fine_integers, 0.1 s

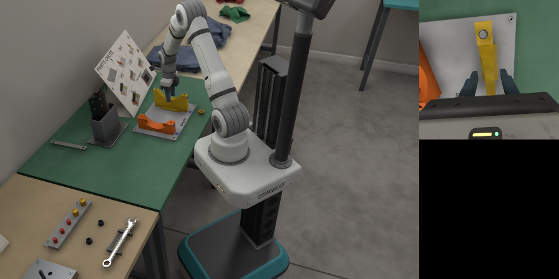R 50 -522 84, 0 0 -100, -76 -64 0, 44. Base. Camera 688 864 1134, -40 -64 -66, -85 53 0
4999,-52213,8381,28455,-13235,39,4445,0,0,0

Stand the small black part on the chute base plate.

6456,-51933,10863,27929,-14044,72,5490,-1,1,-1
